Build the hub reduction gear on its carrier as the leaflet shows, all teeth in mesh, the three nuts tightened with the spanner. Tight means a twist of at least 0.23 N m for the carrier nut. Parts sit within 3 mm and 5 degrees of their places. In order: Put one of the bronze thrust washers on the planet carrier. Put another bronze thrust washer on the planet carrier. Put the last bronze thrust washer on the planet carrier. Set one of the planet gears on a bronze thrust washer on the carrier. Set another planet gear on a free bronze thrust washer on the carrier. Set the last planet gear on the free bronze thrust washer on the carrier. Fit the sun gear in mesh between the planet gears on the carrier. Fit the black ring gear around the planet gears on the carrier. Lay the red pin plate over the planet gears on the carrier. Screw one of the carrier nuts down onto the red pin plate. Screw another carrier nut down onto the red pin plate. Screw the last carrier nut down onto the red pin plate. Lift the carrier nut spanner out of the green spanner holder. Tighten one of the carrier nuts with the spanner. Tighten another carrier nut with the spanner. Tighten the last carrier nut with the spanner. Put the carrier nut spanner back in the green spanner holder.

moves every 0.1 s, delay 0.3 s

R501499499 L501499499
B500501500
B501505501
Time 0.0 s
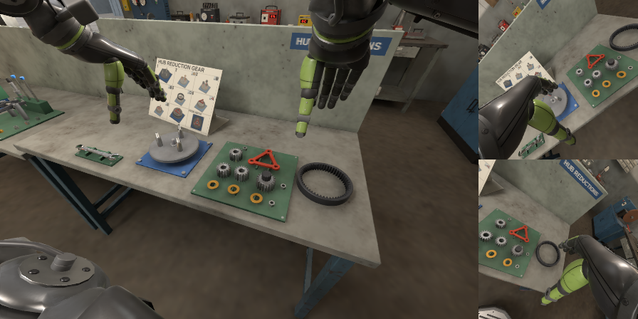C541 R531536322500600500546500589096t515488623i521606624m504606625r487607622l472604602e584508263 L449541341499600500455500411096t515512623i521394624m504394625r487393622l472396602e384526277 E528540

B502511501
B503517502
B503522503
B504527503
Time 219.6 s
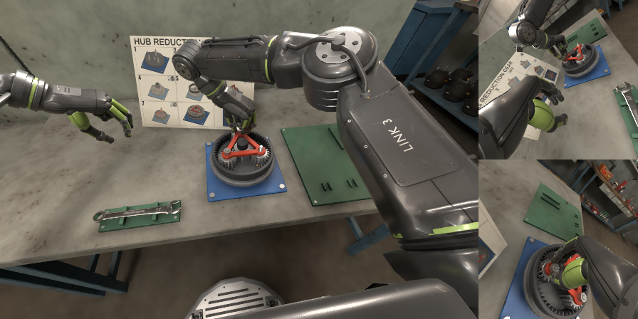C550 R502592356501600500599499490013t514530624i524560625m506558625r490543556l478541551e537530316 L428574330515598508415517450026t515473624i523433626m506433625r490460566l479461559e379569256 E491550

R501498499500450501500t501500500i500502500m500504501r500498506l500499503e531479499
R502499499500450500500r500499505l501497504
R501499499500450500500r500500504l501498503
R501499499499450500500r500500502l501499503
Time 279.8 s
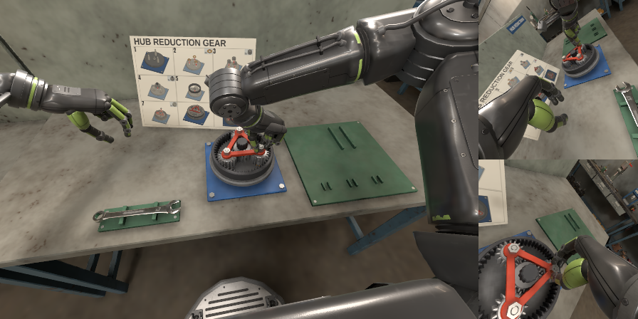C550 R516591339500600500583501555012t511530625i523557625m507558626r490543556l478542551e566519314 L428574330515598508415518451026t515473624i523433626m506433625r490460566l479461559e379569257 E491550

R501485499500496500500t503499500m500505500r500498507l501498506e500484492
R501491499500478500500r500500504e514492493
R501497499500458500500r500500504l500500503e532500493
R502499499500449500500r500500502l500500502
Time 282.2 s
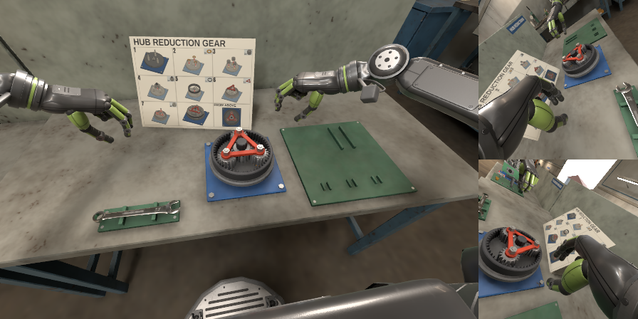C550 R535578358463592509414462533045t515517625i524577625m507577625r490540566l479539559e619545288 L427574330515598508415517450026t515473624i523433626m506433625r490460566l479461559e378569257 E491550

hold
hold
B499497500
B495487500
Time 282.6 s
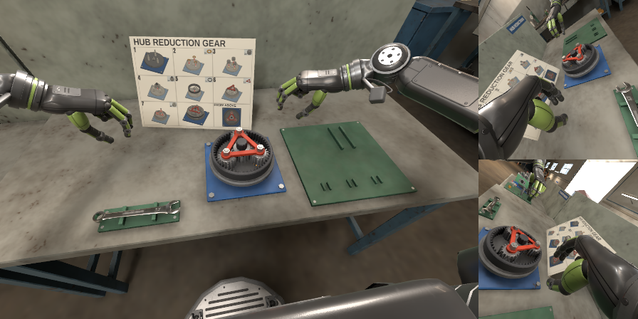C550 R536577359460591510412459524045t515517625i524577625m507577625r490540566l479539559e618547289 L427574330515598508415517450026t515473624i523433626m506433625r490460566l479461559e378569257 E491550

B491474500
B486462500
R507499498 B482452500
B480446500
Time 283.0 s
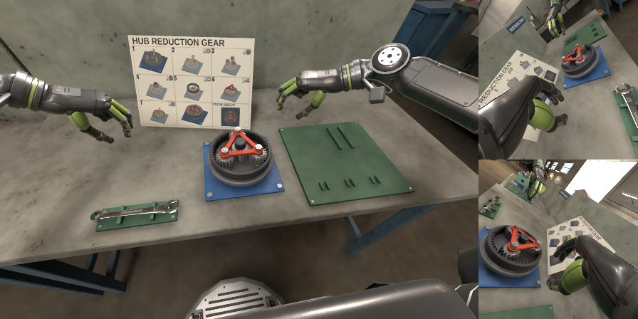C551 R537577359461592510412460524045t515517625i524577625m507577625r490540566l479539559e619547289 L428575330516598508415518450026t515473624i523433626m506433625r490460566l479461559e379569256 E491550

B480445500
B481446500
B482451500
B485460500
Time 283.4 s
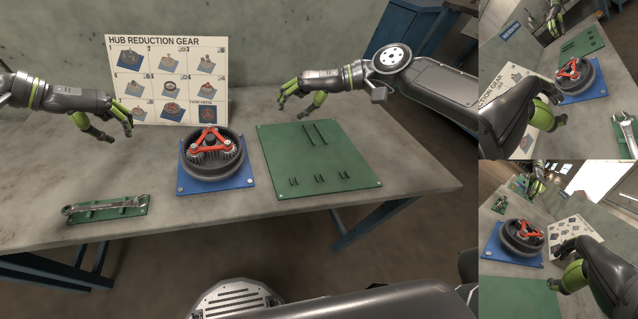C550 R537577359460591510412459524045t515517625i524577625m507577625r490540566l479539559e615547289 L428574330515598508415517451026t515473624i523433626m506433625r490460566l479461559e375569257 E491550

B490471500
B495484500
hold
hold
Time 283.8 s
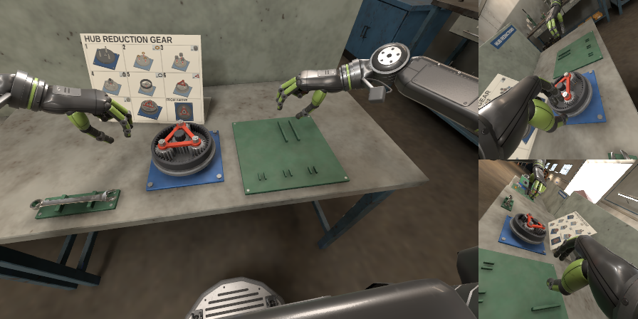C550 R536578359460591510412459524045t515517625i524577625m507577625r490540566l479539559e615547290 L427574330515599508415517451026t515473624i523433626m506433625r490460566l479461559e375569257 E491550

hold
hold
hold
hold
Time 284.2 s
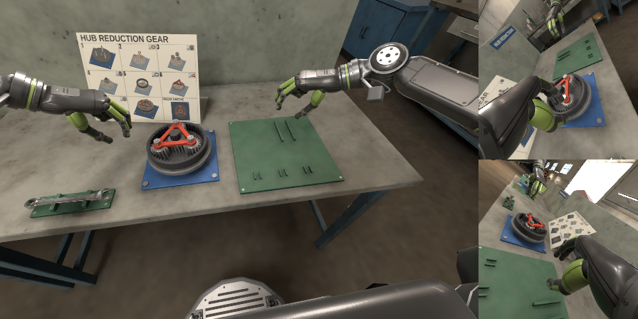C550 R536577359461591510412460524045t515517625i524577625m507577625r490540566l479539559e619547290 L427575330516598508415518450026t515473624i523433626m506433625r490460566l479461559e378569256 E491550

hold
hold
hold
hold
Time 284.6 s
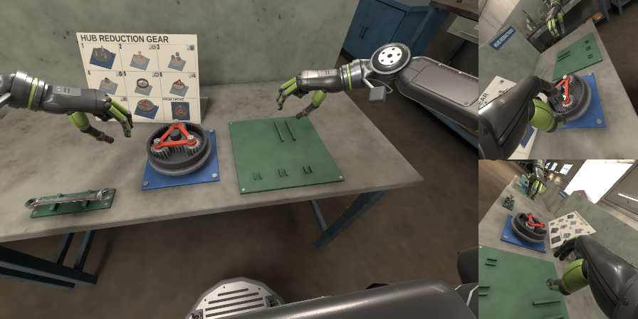C550 R536577359460591510412459524045t515517625i524577625m507577625r490540566l479539559e618547289 L427574330515598508415517451026t515473624i523433626m506433625r490460566l479461559e378569257 E491550

L494502495499494500500
L486506490497487501500
L477511486496480501500
L472513483496476501500
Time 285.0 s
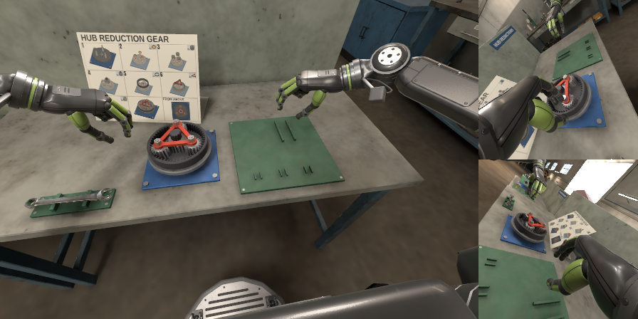C550 R536577359461591510412459524045t515517625i524577625m507577625r490540566l479539559e618547289 L427575330515598508415517450026t515473624i523433626m506433625r490460566l479461559e378569256 E491550

L470514482495473502500
L471515482495472502500
L471515482496473502500
L470515482496473502500
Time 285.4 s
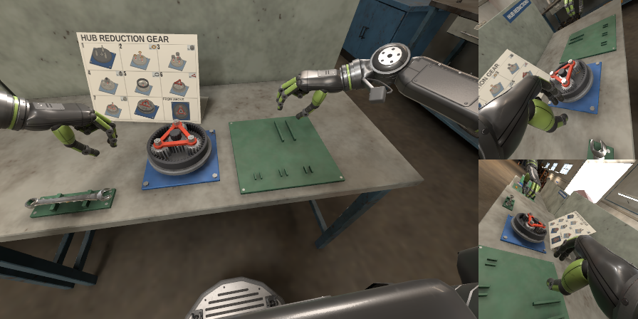C550 R536577359461591510412459524045t515517625i524577625m507577625r490540566l479539559e619547289 L417580324511599506435512425026t515473624i523433626m506433625r490460566l479461559e373567243 E491550

L470515481496472503500
L471515481496473503500
L472516482497474503500
L474518484498475503500
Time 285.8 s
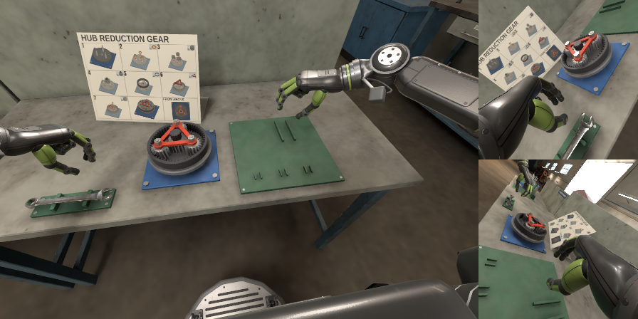C550 R536577359461591510412459524045t515517625i524577625m507577625r490540566l479539559e618547289 L406586317507600504466506406026t515473624i523433626m506433625r490460566l479461559e368558225 E491550

L481520487498481502500
L488520491499488501500
L494512496500494501500
L499503499
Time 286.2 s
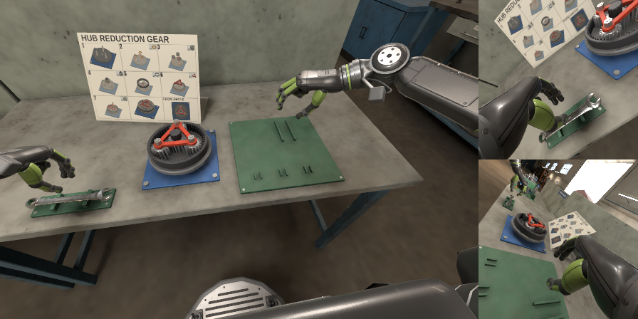C550 R536577359461591510412459524045t515517625i524577625m507577625r490540566l479539559e618547290 L392595309501600501509501400026t515473624i523433626m506433625r490460566l479461559e368546214 E491550

hold
hold
hold
L500499499
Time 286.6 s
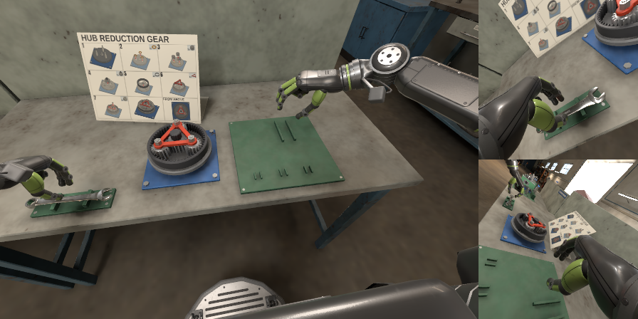C550 R536577359461591510412459524045t515517625i524577625m507577625r490540566l479539559e618547290 L390599308501600501516501401026t515473624i523433626m506433625r490460566l479461559e369544212 E491550

L499504499499500500500
L497514500
L496521501
L497521501
L499518500
L501513499
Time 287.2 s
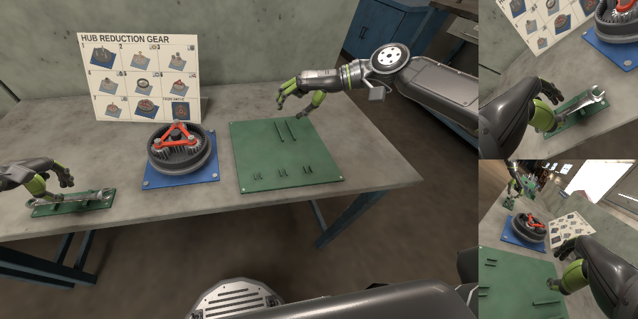C550 R536577359461591510412459524045t515517625i524577625m507577625r490540566l479539559e618547290 L390601308500600500516500401026t515473624i523433626m506433625r490460566l479461559e368545213 E491550

L501507499
hold
hold
Lt500495500i500506500m500505500
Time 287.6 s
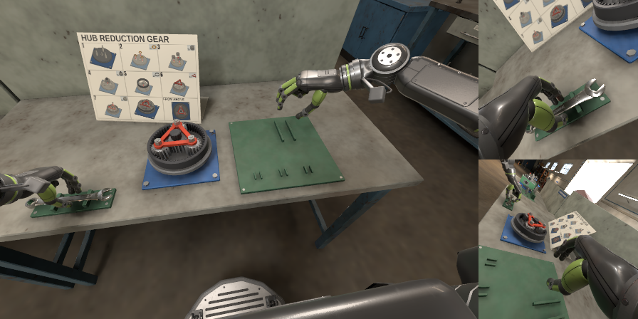C550 R536577359461591510412459524045t515517625i524577625m507577625r490540566l479539559e618547290 L389610309501600500516499401026t515473624i523433626m506433625r490460566l479461559e368547214 E491550

hold
Lt500495500i500506500m500505500
Lt500496500m500505500
Lt500500499m500501500
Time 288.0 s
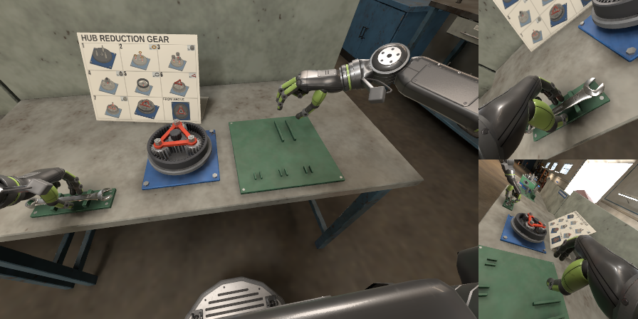C550 R536577359461591510412459524045t515517625i524577625m507577625r490540566l479539559e618547290 L389611309501600500516500401024t515473624i523434626m506434625r490460566l479461559e368548214 E491550

Lt500495499i500504499m500502499r500500499
Lt501489497i499506498m500504498r500500497l500500498
Lt501485496i499507497m500506497l501500497
Li499507497r500500497
Lt501486496i499508498m500507498r500500497l501499497
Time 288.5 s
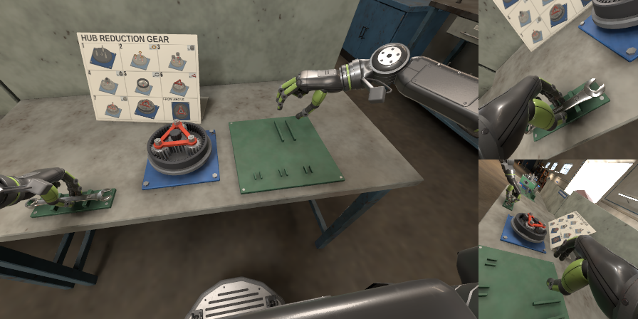C550 R536577359461591510412459524045t515517625i524577625m507577625r490540566l479539559e618547290 L389611309501600500516500401016t515469624i524439626m506438625r490460566l479461559e368548214 E491550

Li499508498r500500497
Lm499506498r500500497l500500498
Lr500500497l500500498
hold
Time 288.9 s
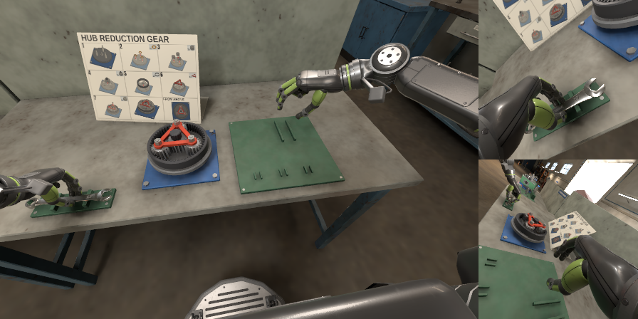C550 R536577359461591510412459524045t515517625i524577625m507577625r490540566l479539559e618547290 L389611309501600500516500401013t515468624i524440626m507439625r490460561l479461555e368548214 E491550

hold
Lt502485495r500499498l500499498
L501499500
hold
Lm500506497r499499499l500499499
hold
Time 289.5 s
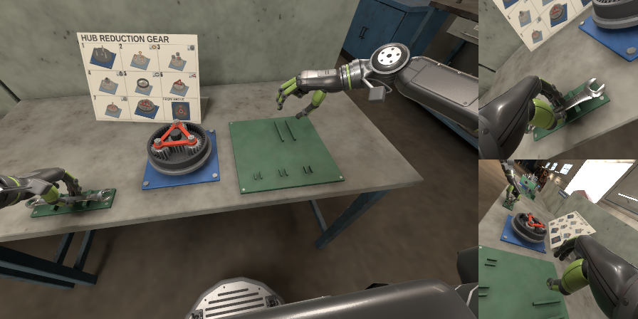C550 R536577359461591510412459524045t515517625i524577625m507577625r490540566l479539559e618547290 L389611309501600500516499401013t515468624i524440626m506439625r490460558l479460552e368548214 E491550

hold
L500494499r500498499l500499500
L500487499
L500477499
L501469500
L502459500
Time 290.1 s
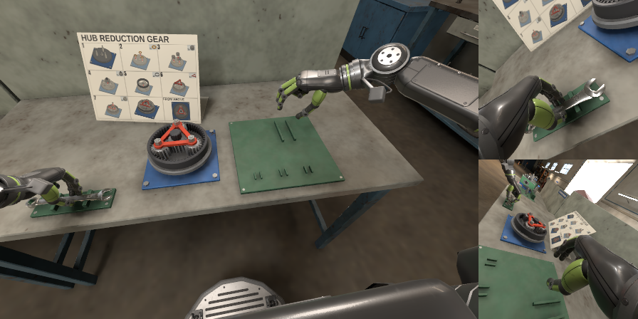C550 R536577359461591510412459524045t515517625i524577625m507577625r490540566l479539559e618547290 L389610309501600500516499401013t515468624i524440626m506439625r490458556l478459551e368548214 E491550

L505453500499498500500
L515456502499492500500
L527465503499487500500
L538479504499482500500e502543550
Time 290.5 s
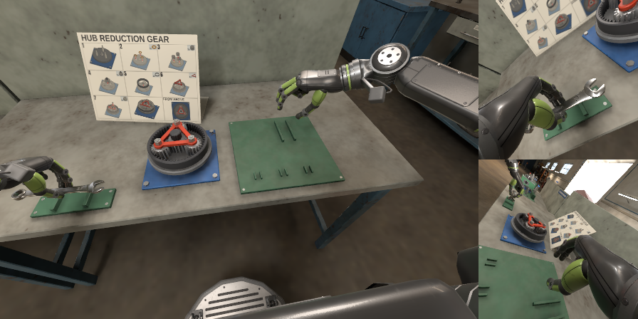C550 R536577359461591510412459524045t515517625i524577625m507577625r490540566l479539559e618547290 L389598309500600500516500401013t515468624i524440626m506439625r490457556l478458551e369545213 E491550

L544492505499478501500
L547497506500476501500e517534573
L547497506500476501500e521515572
L540497504500480501500e517491557
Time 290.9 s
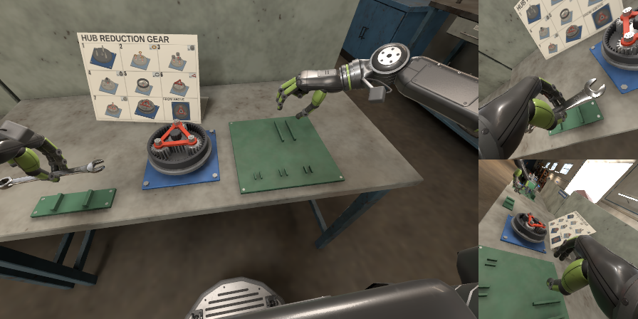C550 R536577359461591510412459524045t515517625i524577625m507577625r490540566l479539559e618547290 L399584310501600499534498406013t515468624i524440626m506439625r490457556l478458551e368557225 E491550

L533497502500484501500e512469542
L527498501500486500500e509457531
L529498502500485500500
L533498503500482500500e526447539
